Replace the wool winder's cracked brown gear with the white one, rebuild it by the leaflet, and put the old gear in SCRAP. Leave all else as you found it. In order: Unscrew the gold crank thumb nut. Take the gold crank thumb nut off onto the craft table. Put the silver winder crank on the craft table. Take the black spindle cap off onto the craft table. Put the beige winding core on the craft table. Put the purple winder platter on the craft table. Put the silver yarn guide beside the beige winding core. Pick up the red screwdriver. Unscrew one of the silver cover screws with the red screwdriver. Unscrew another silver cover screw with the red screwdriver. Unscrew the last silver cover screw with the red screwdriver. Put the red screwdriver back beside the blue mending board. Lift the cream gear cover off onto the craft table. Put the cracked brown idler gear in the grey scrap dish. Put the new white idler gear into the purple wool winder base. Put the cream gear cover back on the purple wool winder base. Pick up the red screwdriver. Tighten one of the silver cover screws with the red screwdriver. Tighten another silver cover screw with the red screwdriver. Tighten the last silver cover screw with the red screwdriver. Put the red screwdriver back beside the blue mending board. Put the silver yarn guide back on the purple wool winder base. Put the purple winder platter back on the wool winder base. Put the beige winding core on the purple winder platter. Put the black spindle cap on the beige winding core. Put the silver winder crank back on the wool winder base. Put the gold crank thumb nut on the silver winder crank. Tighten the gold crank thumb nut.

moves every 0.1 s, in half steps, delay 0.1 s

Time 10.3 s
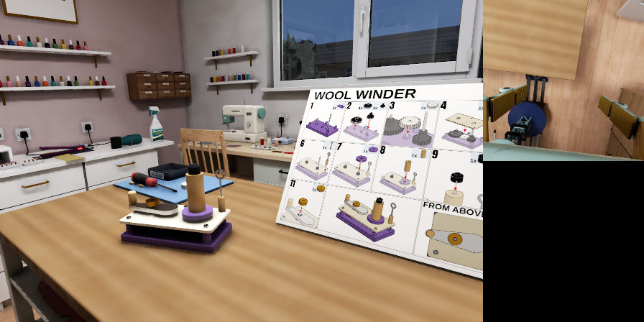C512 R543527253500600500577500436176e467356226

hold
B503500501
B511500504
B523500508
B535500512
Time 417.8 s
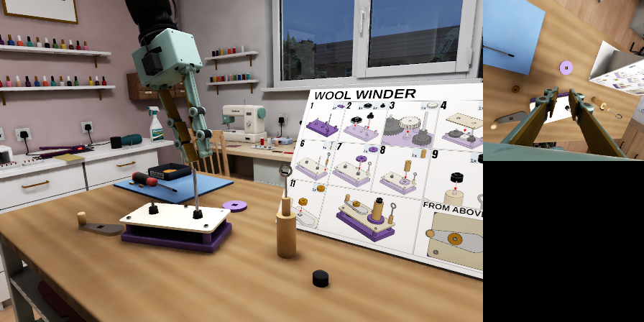C512 R476529414526595480580468450030e437361353

R581470409522560505500
R583474407520560507500
R583474407519562509500
R581478409517562509500
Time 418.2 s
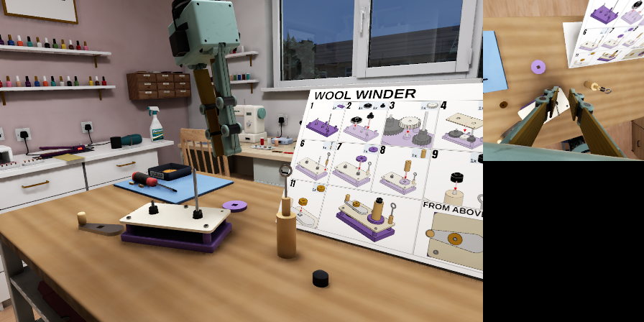C512 R493523394515598489551483416030e451349334

R577480411515560509500
R570486422511552509500
R558492435507542510500
R541500454504530506500
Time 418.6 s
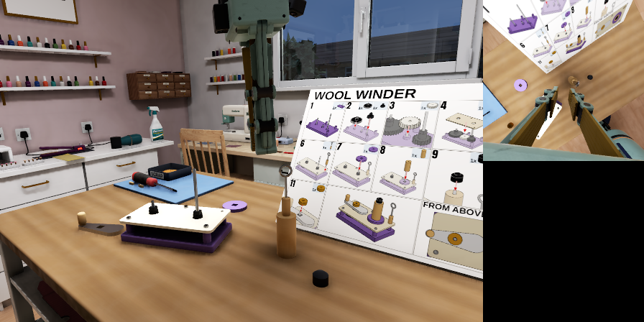C512 R509518376504600498511498401030e463343316

R526506470500520502500
R511506487498510500500
R504504498
hold
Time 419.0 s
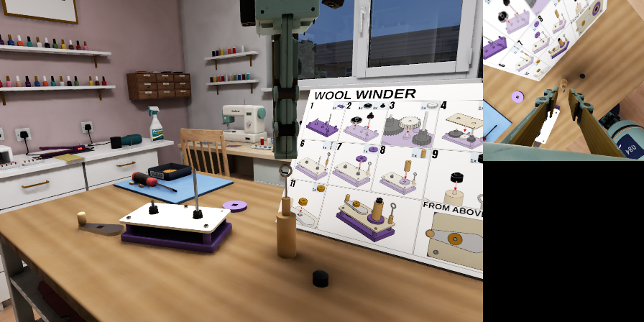C512 R516519369499600501494501400030e468343312

hold
hold
hold
hold
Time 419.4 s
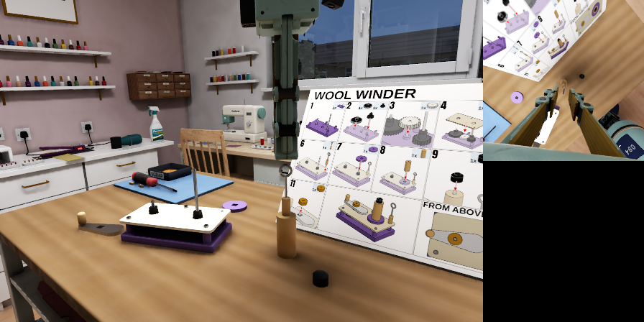C512 R516519369500600500495500400030e468343312

R502520498500492500500
R502546498500484500500
R502572500
R500584500
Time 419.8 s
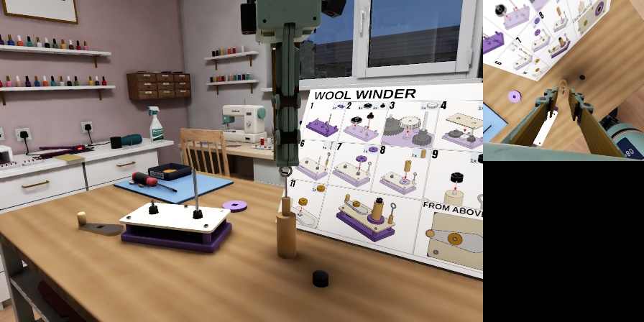C512 R516524369500600500500500400030e470345314

R500580500
R500566500
R500540498
R500522498
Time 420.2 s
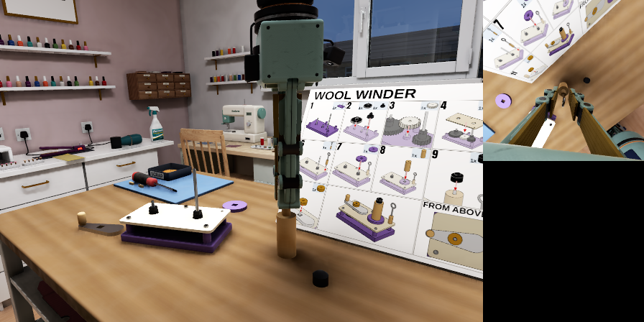C512 R516540369499600499502499400030e478354324

R500508500
hold
hold
R500500500500500500482
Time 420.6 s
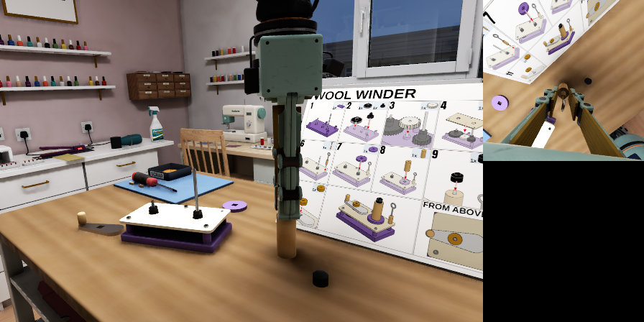C512 R516543369500600500502500400030e479355325

hold
R500500500
hold
hold
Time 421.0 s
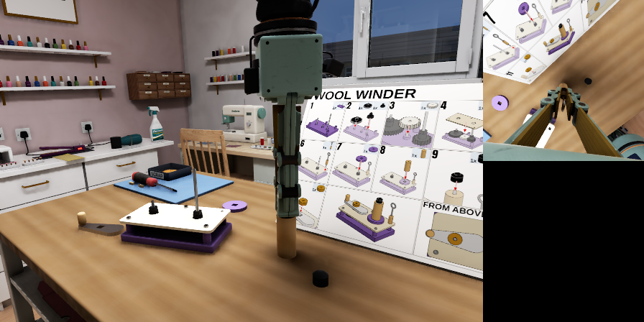C512 R516543369500600500502500400013e479355325

hold
R500486500
R500470500
R498456500
R492454506500502500500
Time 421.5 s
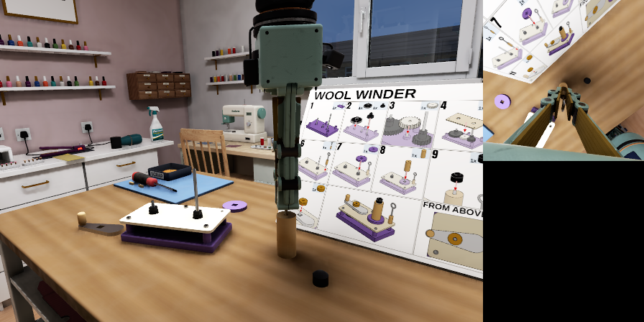C512 R516539369500600500502500400013e478353324

R471470526500510500500
R445492547500520500500
R420514567498528500500
R408524575500532502500
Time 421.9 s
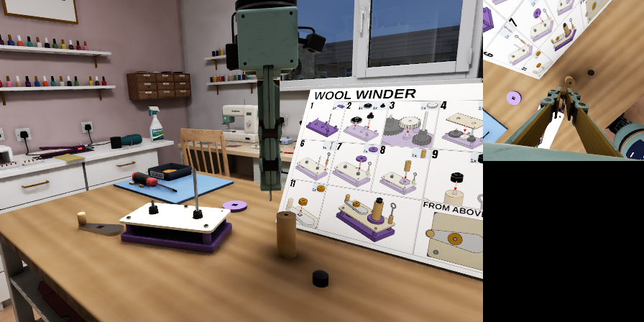C512 R508534375501600500491500400013e471350323

R412530573500530502500
R423532563502526502500
R445528545502518502500
R468522528504512502500
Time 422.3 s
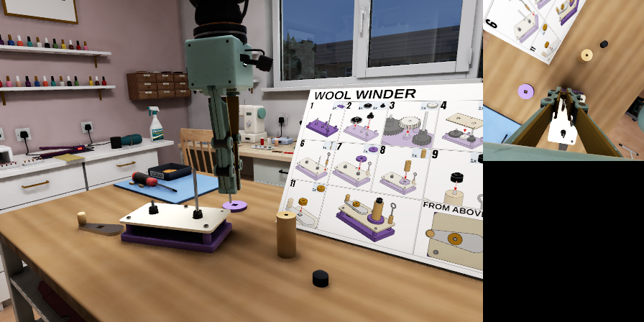C512 R491540390501600498471499404013e462354336

R487514513
hold
hold
hold
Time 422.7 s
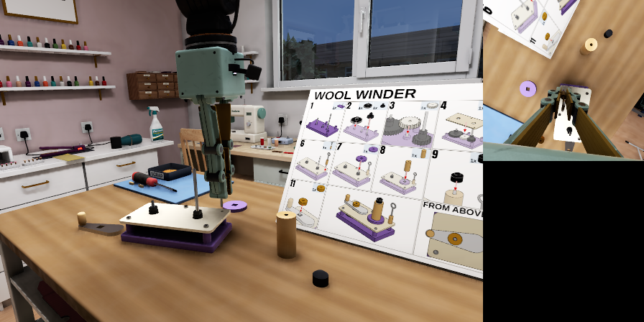C512 R488543392501600500468500405013e460356339

R500500500500500502500
hold
hold
hold
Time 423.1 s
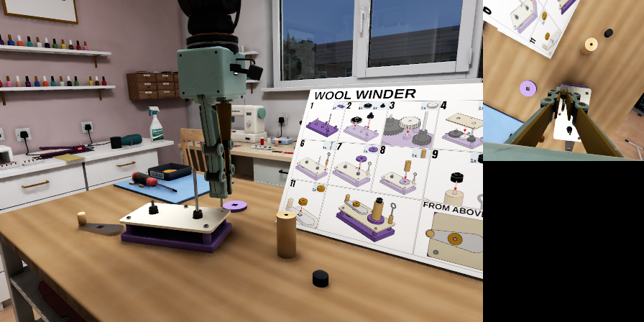C512 R488542392500600500468500405013e461356339

R500510500
R500518500500502500500
R500520500
R500514500
hold
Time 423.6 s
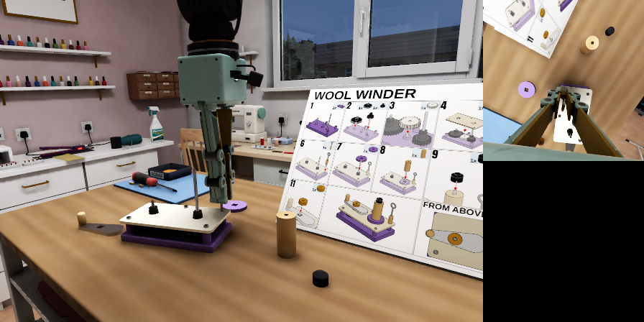C512 R488545392500600500467500406013e462358341

hold
hold
R500508500
R500518500
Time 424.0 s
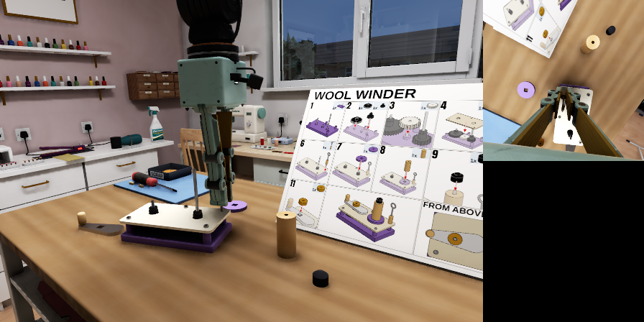C512 R488546392500600500467500406013e462358342

R500518500
R500512500
hold
R500502500
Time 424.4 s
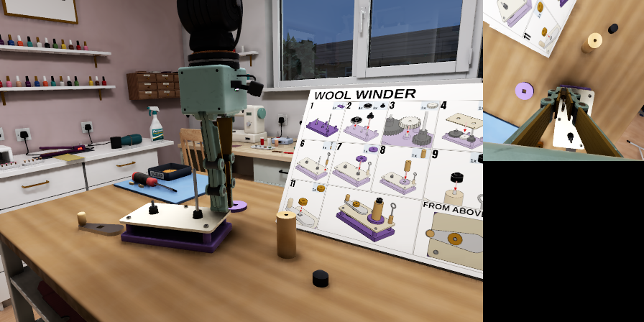C512 R488549392500600500467500406013e463360344

hold
hold
R500500500500500500511
hold
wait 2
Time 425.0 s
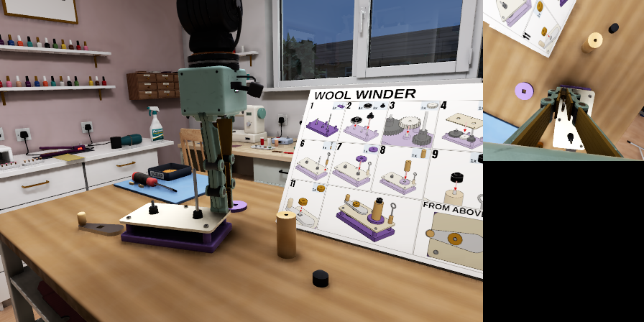C512 R488550392500600500467500406014e463360344

hold
hold
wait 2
R500480500
R500454500
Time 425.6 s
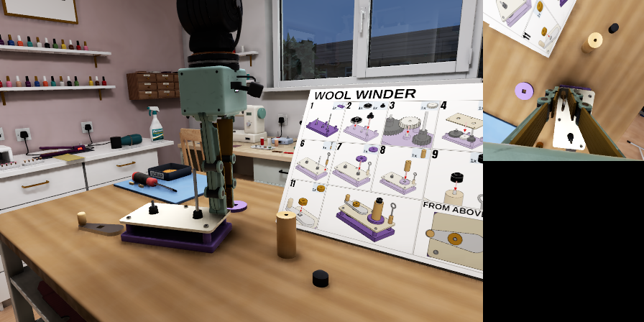C512 R488550392500600500467500406025e463360344

R500422500
R500404504
R501402510
R503416522
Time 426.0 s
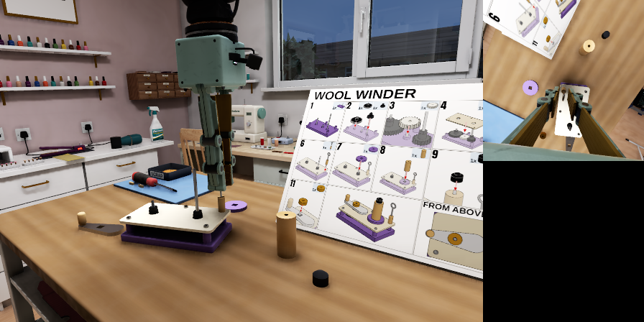C512 R488535393500600501467501406025e458352334

R506458542498502500500
R510498562498504500500
R513546577498504502500
R515574583500504502540
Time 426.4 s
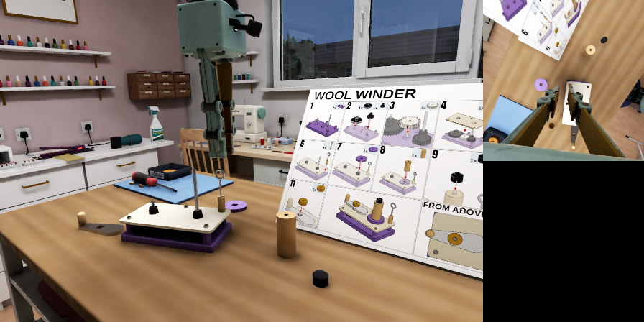C512 R489525400501600500465500406025e455350332

R515592581502504500540
R510594574502504498540
R509588560504504498537
R507580546
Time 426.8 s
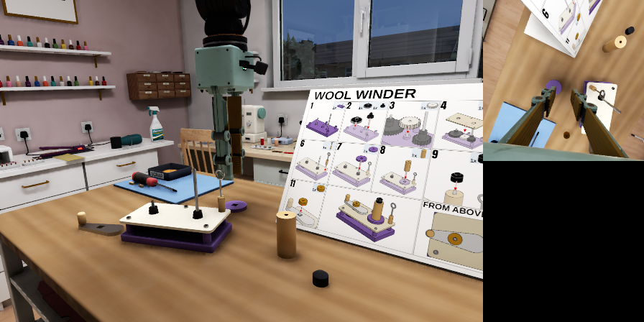C512 R492542417499600498463498407049e461366351

R504560526
R501542512
R500520502
hold
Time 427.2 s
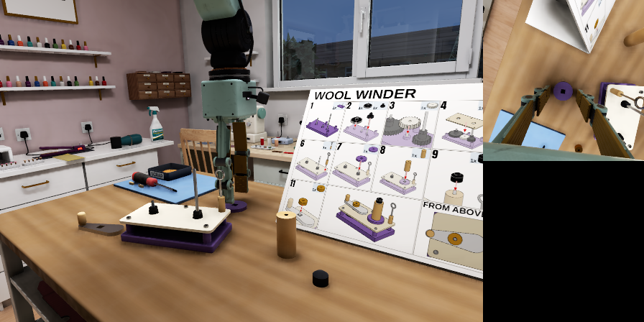C512 R493555423500600498461498408072e464376360

R500500500
hold
hold
R500500500500502500500
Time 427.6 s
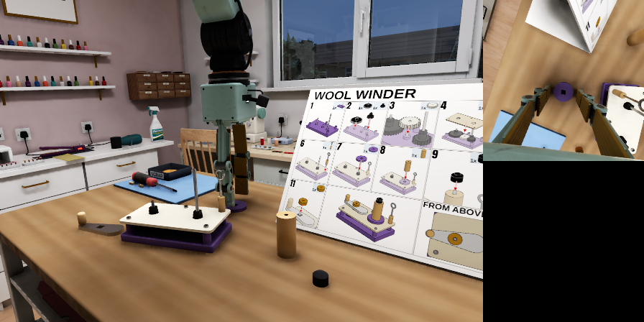C512 R493556423500600500462500408072e464376360

hold
hold
R498514500
R498526500
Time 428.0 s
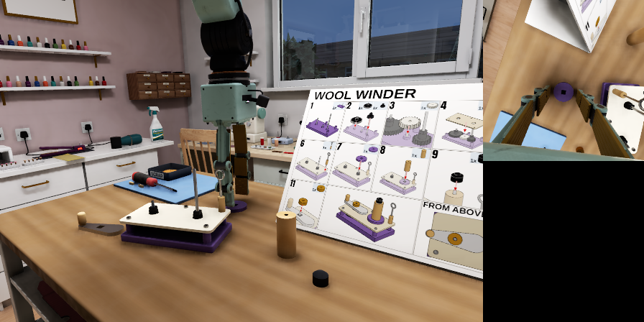C512 R493556423500600500461500408072e464376360

R498528500
R500518498
hold
R500502500
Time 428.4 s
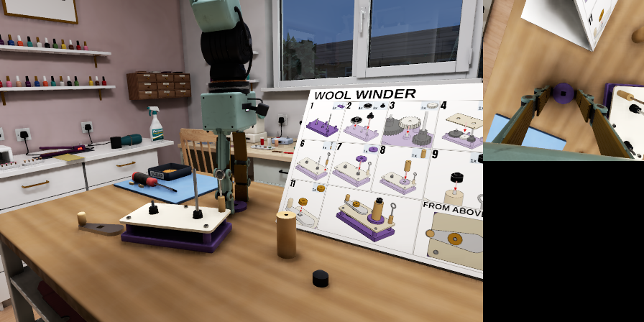C512 R493560423500600500461500408072e465379362

hold
R500500500500500500460
R500500500500500500460
R500500500500500500460
hold
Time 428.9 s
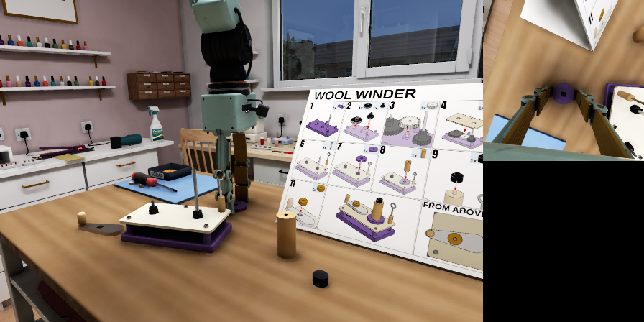C512 R493561423500600500461500408071e465379362

R500500500500500500460
R500500500500500500490
R500500500500500500490
R500500500500500500490
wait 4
R500488500
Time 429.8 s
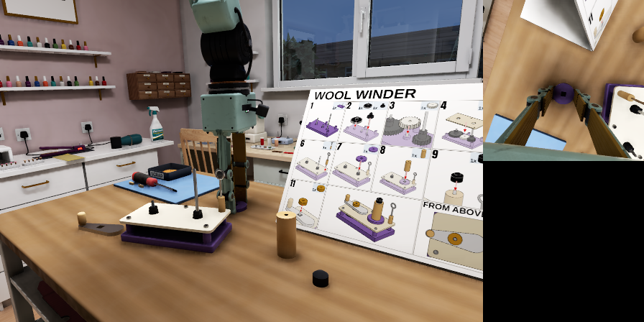C512 R493561423500600500461500408056e465379362

R500470500
R498440496
R495418488
R489400475
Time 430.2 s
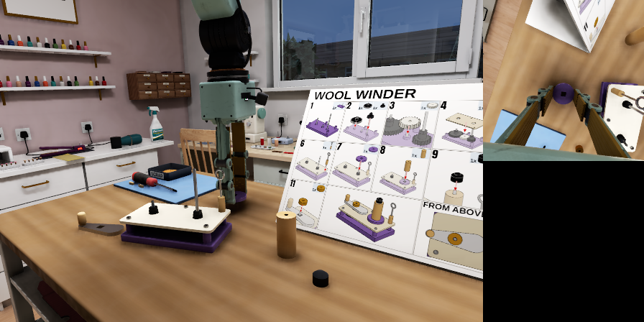C512 R493552423500600501461501408056e464375359

R482394459498498502500
R472402439498496502500
R467414422496494502500
R460436406496494502500
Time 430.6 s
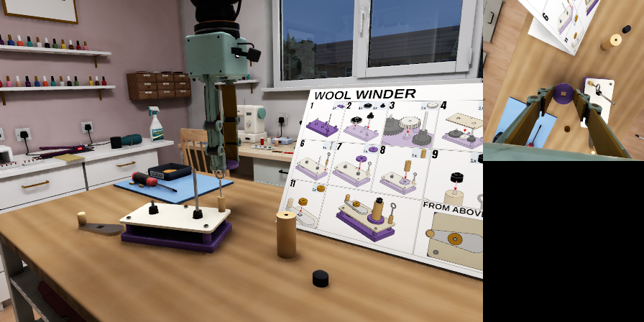C512 R488531413501600502463502407056e457358344

R456456400494494502500
R458478406494494502500
R463492418494496502500
R475506441494496502500
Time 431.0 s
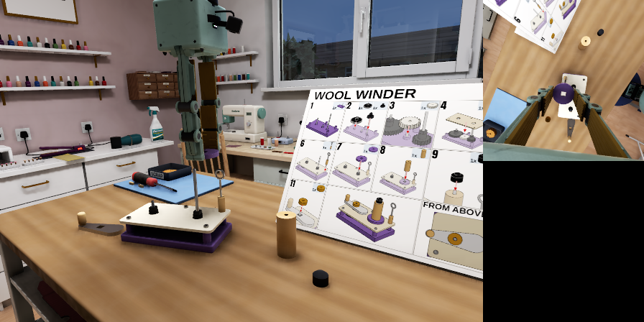C512 R479523393501600502467502406056e450345328

R484512463
R493512484
hold
R500500500
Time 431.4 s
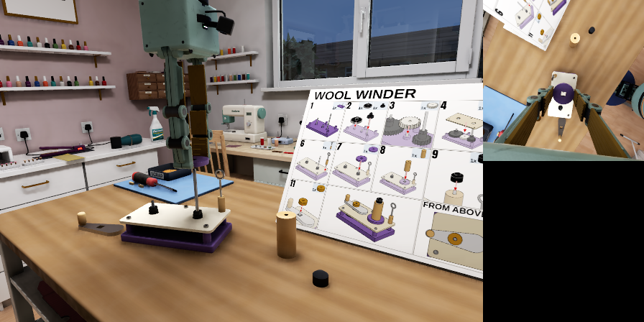C512 R476524386500600500468500405056e449343325

hold
hold
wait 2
R498506504486500493500
R498516506473498486500
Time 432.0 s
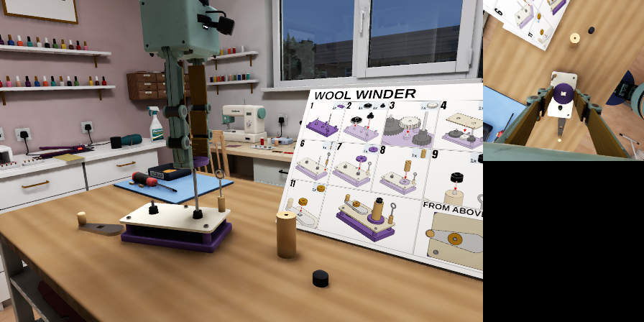C512 R477524386500600499468499405056e449343325

R498538508473498486500
R500556504485500491500
R500566502496500496500
R500566500
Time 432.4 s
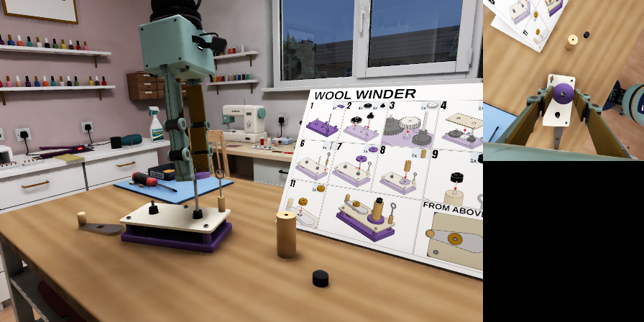C512 R476533387507598484468487406056e447351338

R500558500
R500550500
R500534498
R502520500
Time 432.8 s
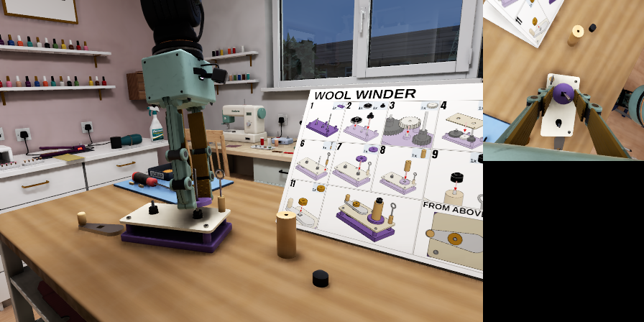C512 R476545387508598484468487406056e450358347

R502508498
R502502496
R502500496
R502502496502500500500
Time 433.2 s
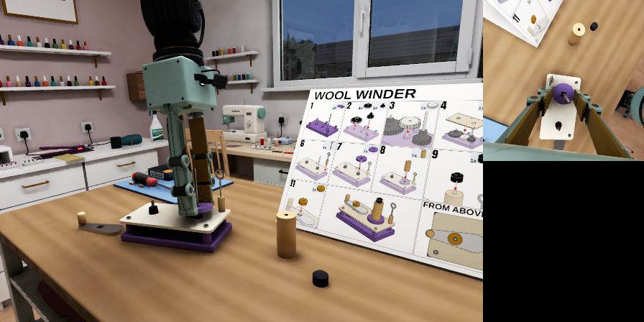C512 R477547387508598484468488406056e451360348

R502502496506500504500
R502502494512500507500
R502502494515500509500
R502500496512500507500
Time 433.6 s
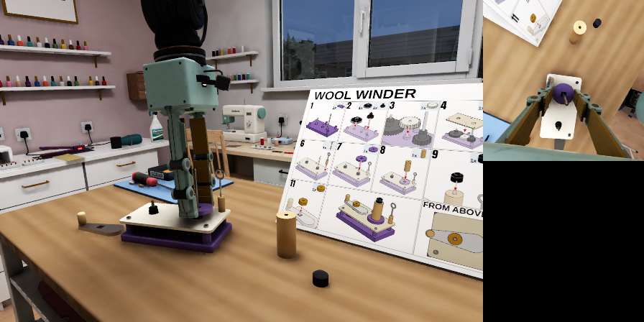C512 R477547386505600492468494405056e452358345

R502500498508500508500
R502500498506500506500
R502502500504500504500
R500500500
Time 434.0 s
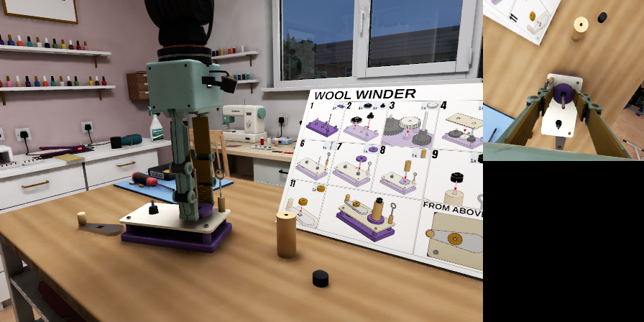C512 R477547386500600500469500405056e456356341

hold
hold
R500504500
R498508500
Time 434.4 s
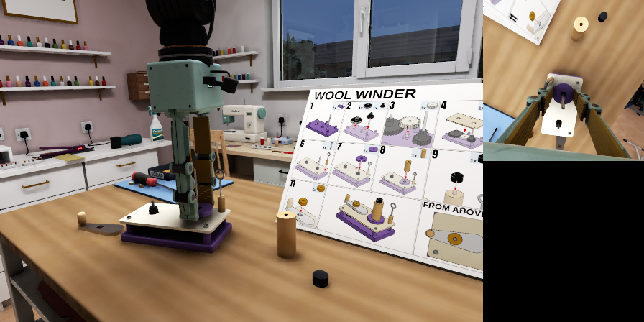C512 R477547386500600500469500405056e456356341

hold
hold
hold
hold
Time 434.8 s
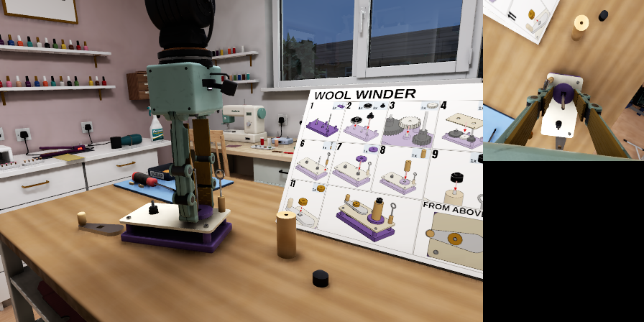C512 R477548386500600500469500405056e456356342

R500500500500500500516
hold
hold
hold
hold
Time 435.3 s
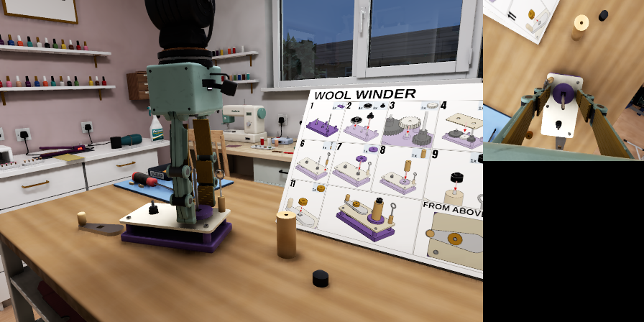C512 R477548386500600500469500405072e457356342

hold
R500476500500500500474
R502448500
R504412498
R508392498500498500500
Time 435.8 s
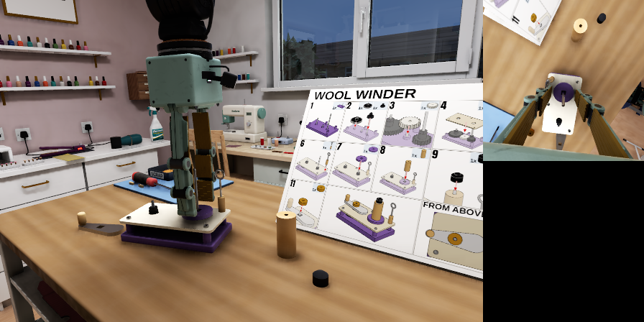C512 R477543386500600500469500405057e455353338

R523394491500494500500
R543416479498488502500
R574470468498478502500
R598516458498472500500
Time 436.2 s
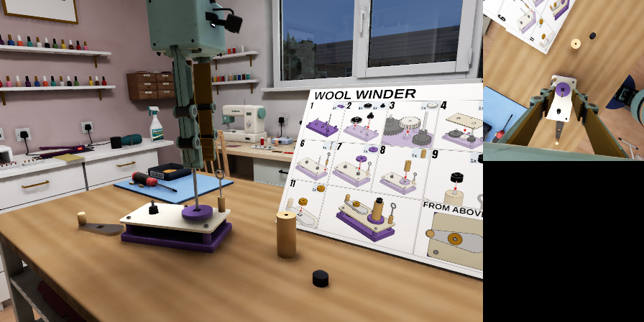C512 R482523384500600501473501404046e451342322

R607552454498470500500
R605566454498470498500
R594566456498474498500
R578560463498478496500
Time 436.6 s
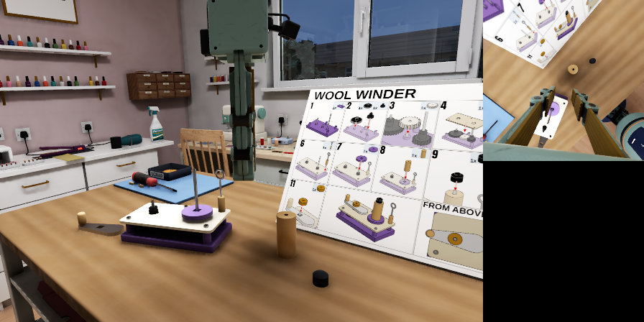C512 R502530375499600501494501400046e466347321

R559546473500484496500
R537532482500488494500
R520516491
hold
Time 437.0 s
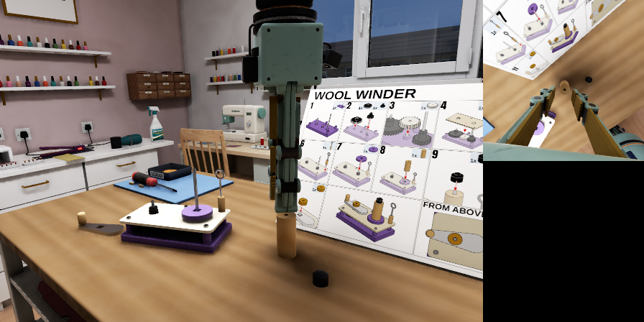C512 R515540369498600500507501400046e478353323

hold
hold
hold
R500500500500500500500
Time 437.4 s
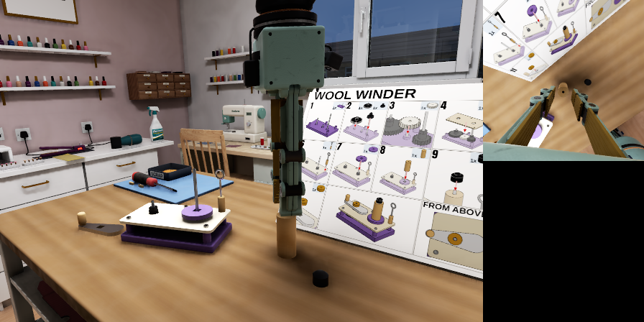C512 R516540369500600500508500400046e478353324

hold
hold
R500518500
R500534500
R500542502
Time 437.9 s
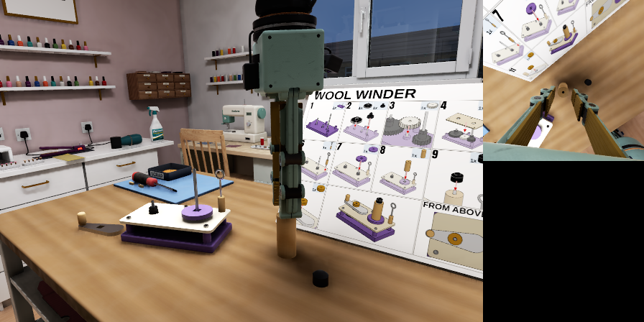C512 R516543369500600500508500400046e479354324

R500536500
R500528500
R500518500
hold
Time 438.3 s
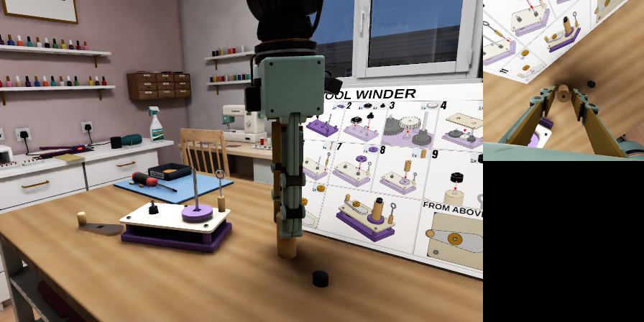C512 R516550369500600500508500400046e482359329

hold
hold
R500500500500500500460
R500502500500500500460
R500502500500500500460
